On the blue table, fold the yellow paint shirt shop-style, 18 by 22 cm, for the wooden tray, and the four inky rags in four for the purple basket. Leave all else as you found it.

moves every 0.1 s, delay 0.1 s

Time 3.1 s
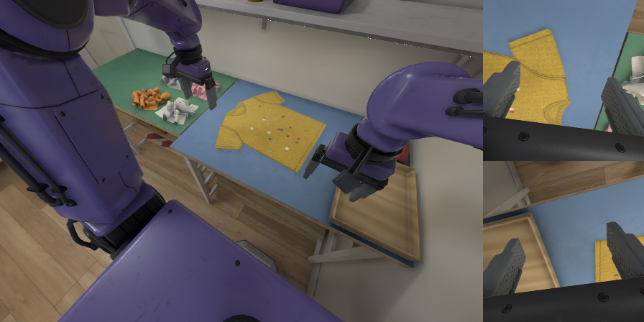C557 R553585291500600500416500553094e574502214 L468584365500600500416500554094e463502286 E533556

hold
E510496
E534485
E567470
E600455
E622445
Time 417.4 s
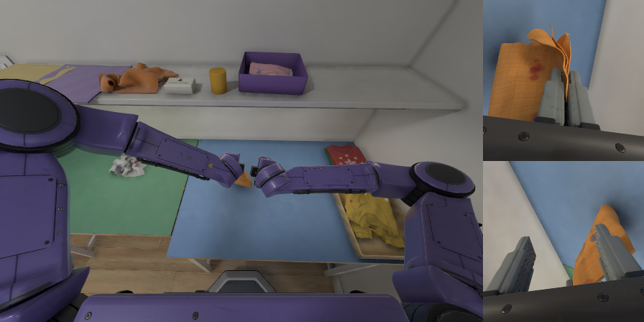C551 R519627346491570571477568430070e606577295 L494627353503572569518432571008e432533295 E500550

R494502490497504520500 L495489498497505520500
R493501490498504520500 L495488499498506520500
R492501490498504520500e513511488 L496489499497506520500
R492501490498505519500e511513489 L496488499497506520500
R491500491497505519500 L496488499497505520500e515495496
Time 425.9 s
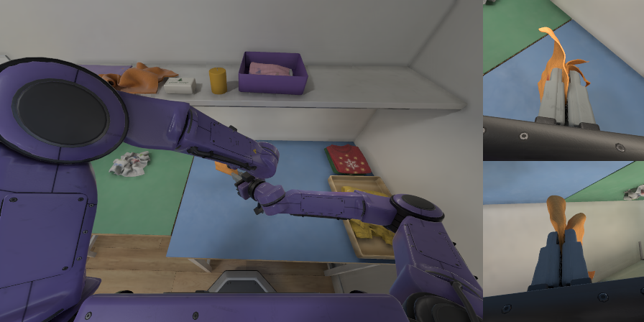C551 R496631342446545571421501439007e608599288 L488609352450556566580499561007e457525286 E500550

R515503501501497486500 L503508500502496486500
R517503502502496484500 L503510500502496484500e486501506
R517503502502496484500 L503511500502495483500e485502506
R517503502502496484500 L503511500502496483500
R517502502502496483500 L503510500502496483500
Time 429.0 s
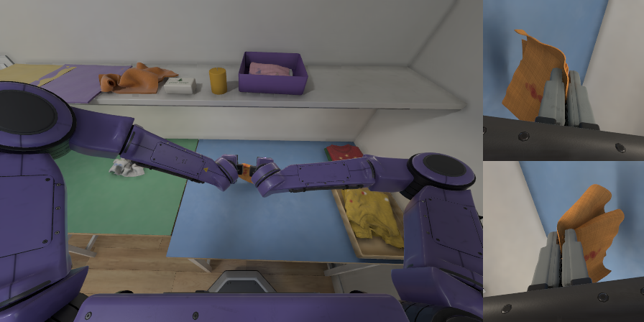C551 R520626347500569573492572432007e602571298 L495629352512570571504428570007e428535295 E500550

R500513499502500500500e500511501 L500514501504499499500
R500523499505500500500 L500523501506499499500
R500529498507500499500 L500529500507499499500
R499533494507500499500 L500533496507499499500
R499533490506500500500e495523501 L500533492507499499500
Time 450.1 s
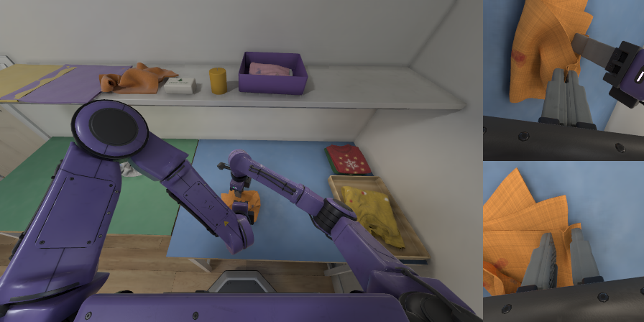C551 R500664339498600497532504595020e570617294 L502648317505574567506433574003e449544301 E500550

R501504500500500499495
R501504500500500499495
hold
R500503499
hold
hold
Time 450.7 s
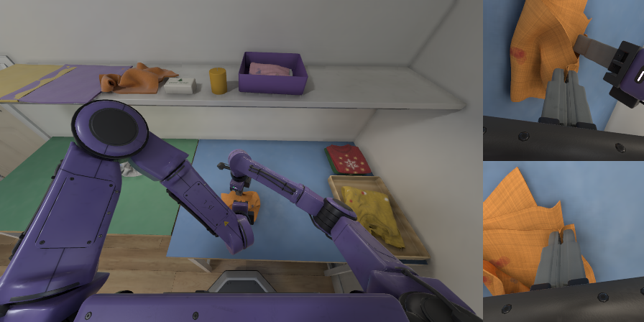C551 R500664339499600497532503595003e570617294 L502649317505574567506433574003e449544301 E500550

hold
hold
hold
hold
R500504500
hold
hold
hold
R500503499
hold
hold
hold
R500504499
hold
hold
hold
hold
hold
hold
hold
R500503500
hold
hold
R500504499
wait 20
R501497501500502500500 L499495499499500500500
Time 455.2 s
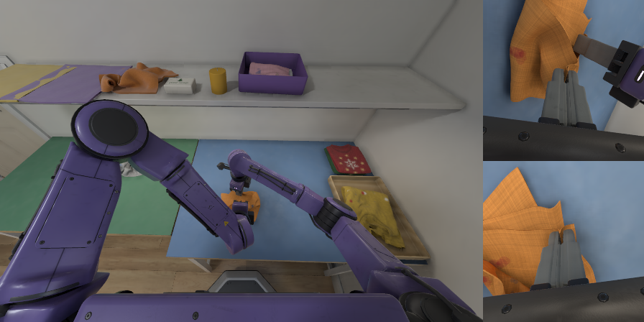C551 R500664339499600497532503595003e570616295 L502648317505574567506433574003e449544301 E500550

R502488502500505500500 L498488498498500500500
R504475504500510500500 L497479497497500500500
R505464505501513500500e506485509 L497473496495500500500
R506458505501516499500e506481511 L496469495494500501500
R507457505501518499500e507478512 L495468496494501501500
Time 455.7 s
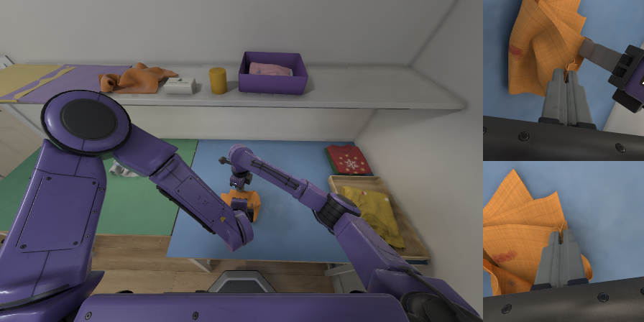C551 R501655340499600498544502590003e572612297 L501641315505577563506437577003e443538298 E500550

R508458505501520499500e509476512 L494469497494501501500
R509461503501522499500e511475511 L493471498494500500500
R509466501501523499500e512477509 L493475499494500500500
R510470499500524499500e512478508 L493478500494500500500
R510474499500524500500 L493480500495500501500
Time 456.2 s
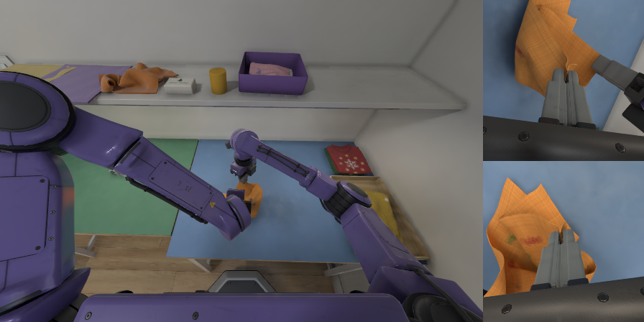C551 R505639341499600500569500572003e576603301 L499629314505582557507443582003e431531293 E500550

R511476499500524500500 L492482501495500501500
R512478499500524500500 L492483502495500501500
R513479499499525500500 L491484502495500501500
R513480499499525500500e514481502 L491485502495500500500
R513481499499525500500e514482501 L491486502495500500500
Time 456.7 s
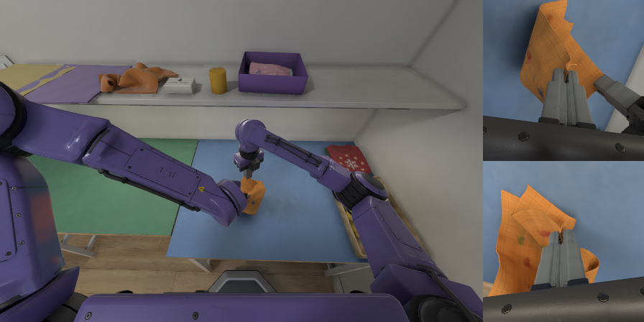C551 R510630341499600500589501545003e582594303 L495622315504586551508449586003e423529289 E500550

R513483498500524500500e514484500 L491486502495500500500
R513483499500524500500e514482500 L491487503495500500500
R513483499500524500500e513482500 L492487503495500501500
R514483499500524500500e514481499 L492487503495500501500
R513484498500524500500e514483498 L492487504495500501500
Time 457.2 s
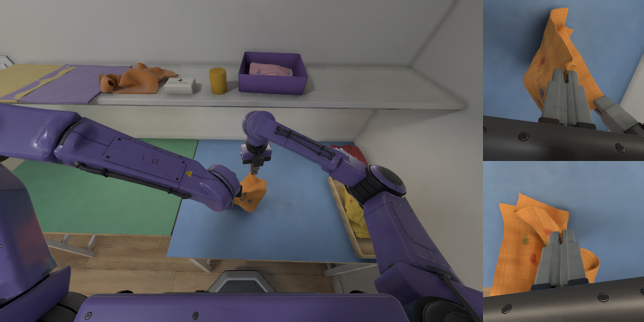C551 R515623341499600500599501512003e588587303 L492617316504589545508455589003e416529286 E500550

R513484498500524500500 L492488505495500500500
R514484498501524500500 L491488506495500500500
R514484498501524500500 L491488507495500501500
R514484497501524501500 L491488508495499501500
R514485496501525501500e515487494 L492489509495499501500
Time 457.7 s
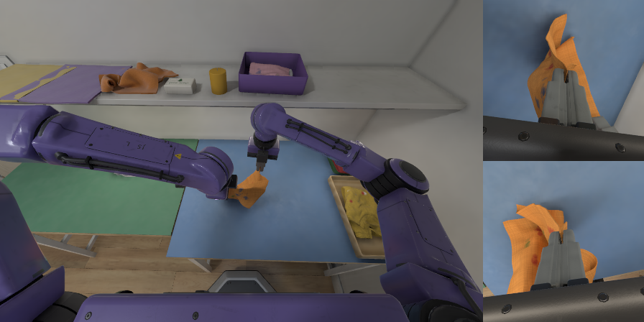C551 R521616340499600502597502475003e594580302 L488612319503593538508462592003e410530283 E500550

R515486495502524501500e515487494 L492489510495500500500e490506498
R514486496502524501500e514486493 L492489511495500500500e490507499
R514486495501524500500e514484494 L492490511495500500500
R513486495501525501500 L492490512495500501500
R514487495501524500500 L493490512495500501500
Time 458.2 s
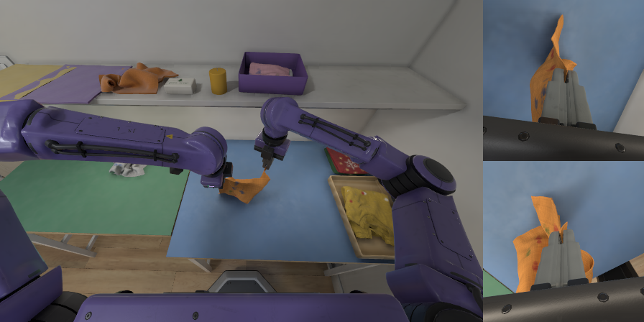C551 R526611338499600505585504447003e600574299 L485608323503595532508468595003e406532283 E500550

R514488495501524501500 L493490512495500501500
R513488495501524501500 L494491512495500500500
R512489496501524501500 L494491512495500500500
R511489496502524501500e509489493 L494492512496500501500
R510489496502524501500 L494492512496500501500
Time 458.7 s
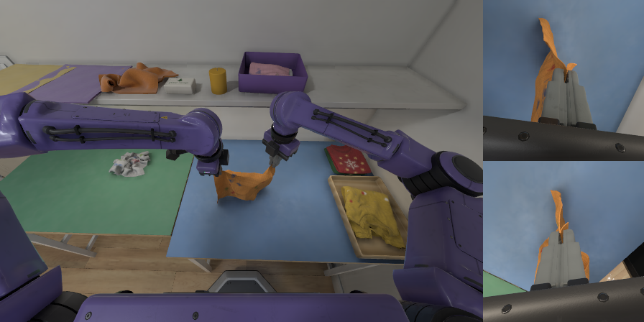C551 R531607336499600507563506422003e605568296 L483604328503597525508475596003e405533283 E500550

R510490496502524501500 L495492512496500501500
R510490497502524502500 L495492511496500500500
R509491497502524502500 L495492512497500500500
R509490497502524502500 L495492512497500500500
R508491497502524502500e508491492 L496493512497500500500
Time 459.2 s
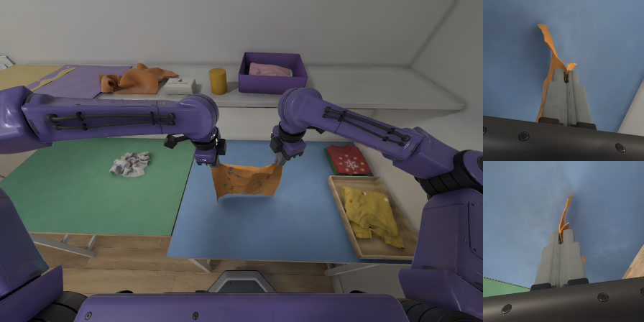C551 R535603335500599511533510406003e609563292 L480601332502598520508480598003e406533284 E500550

R508492497502524502500e506492493 L496493512497500501500
R508492497502524502500 L497493513496500501500
R507493497502524502500 L497494513
R506493498502520502500 L497495511497500500500
R505495498502516502500 L498496508
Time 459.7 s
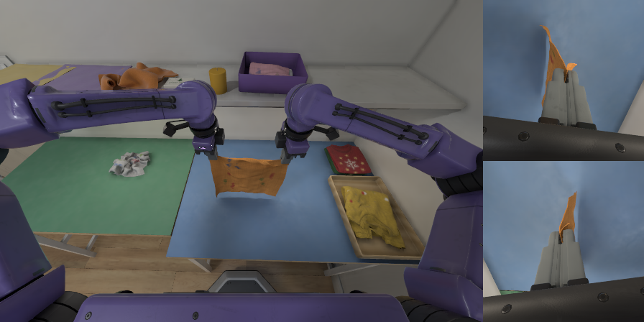C551 R538600334501599513500513401003e611559289 L479598337501599515509485598003e407533285 E500550

R503497499
hold
hold
hold
hold
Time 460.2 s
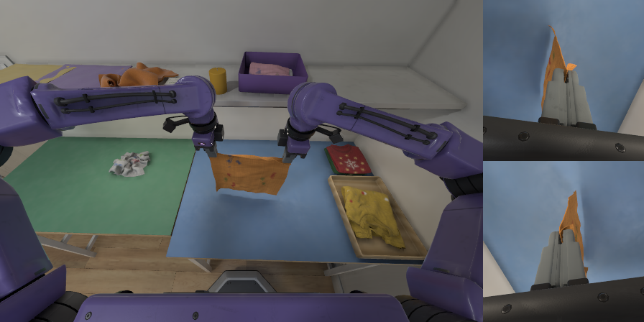C551 R539599334501599514492514401003e612558288 L479598339501599514509486599003e408534286 E500550

hold
hold
hold
L500500500499500500500
hold
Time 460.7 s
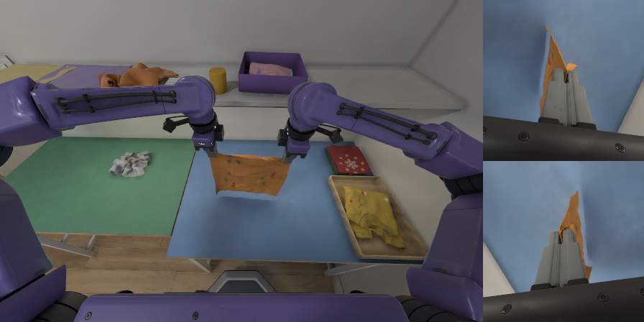C551 R539599334501599514493514401003e612558288 L479598339501599514509486599003e408534286 E500550

hold
hold
hold
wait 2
R501500506501501500500 L500500507501500500500
R501500513502501500500 L500501514502500500500
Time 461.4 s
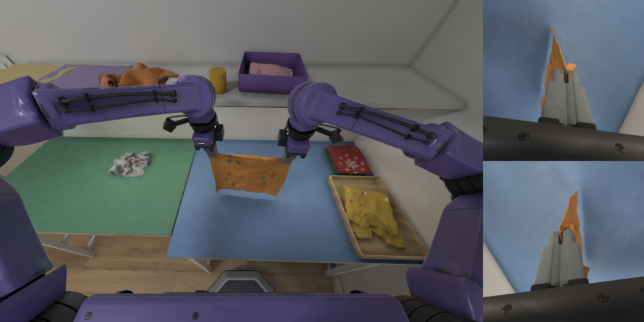C551 R539599334501599515492515401003e612558288 L479598339501599514509486599003e408534286 E500550

R502502522503501499500e495506506 L501503523504499500500e506507509
R503505528504500499500e494509508 L501507528505499500500
R503512525505500499500 L501515524
R502520516 L501523515504500500500
R500525501502500500500 L500527501501500500500
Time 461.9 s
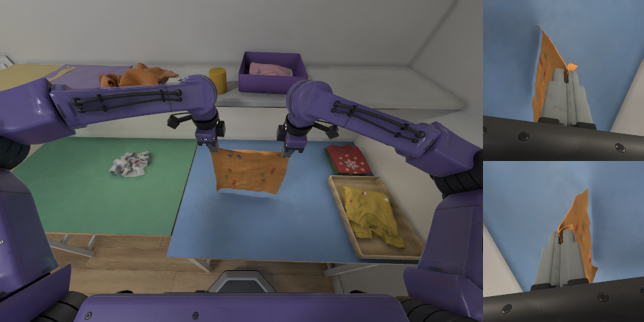C551 R539602343502598519492519402003e610562291 L479602348501598518508482598003e411537289 E500550

R499526488499500500500 L499526488499500500500
R498522478498500500500 L498522478497500500500
R498519472496500500500e508508494 L497519472497500500500e490504496
R498517469496500500500e508508494 L497517469496500500500e489504495
R498518468495500501500 L497518468496500500500
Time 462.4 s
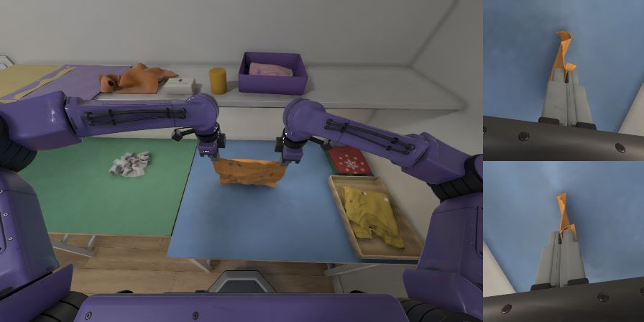C551 R539610337502599517492517402003e613565289 L479611342501599516508484598003e408539289 E500550

R497519468495500501500 L497519468495500501500
R497520468495500500500 L497520469495500501500
R497521469495500500500 L497520469495500501500
R498521470496500500500 L497521470495500500500
R498522470496500500500 L497522470496500500500e493507500
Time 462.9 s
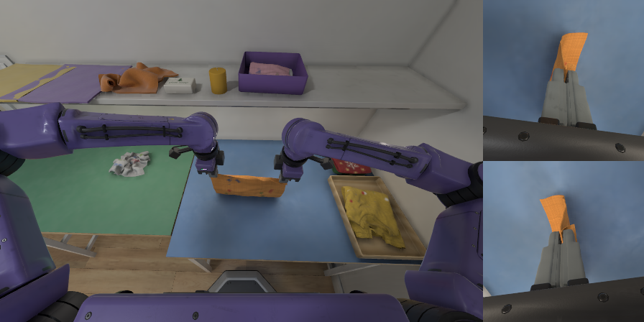C551 R538619323501599511492511401003e615567287 L477619328500600510508490599003e405539288 E500550

R498522471496500500500e506512496 L497523471496500500500
R498523472496500500500 L497523472497500500500
R497523473 L497523472497500500500
R497524473497500501500 L498524473497500501500
R498525473497500501500 L497525473496500501500
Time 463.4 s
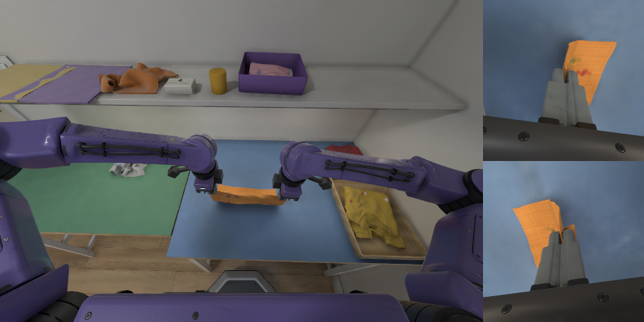C551 R537628313501600507492507401003e617572286 L477628318501600506508494600003e403542288 E500550

R498526474496500500500 L498526474496500501500
R498526475496500500500 L498526476496500500500e499511505
R498522479496500500500 L498522479496500500500e499511505
R499517484 L498517484
R500510490498500500500 L499510490
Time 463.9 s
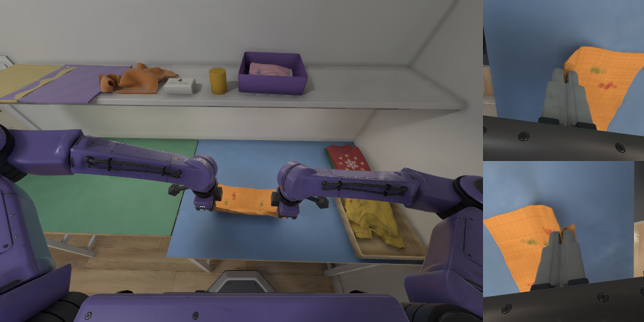C551 R536637303500600502492502400003e618576285 L476637308500600501508499600003e403546290 E500550

L500505495499500500500
R500502498
hold
hold
hold
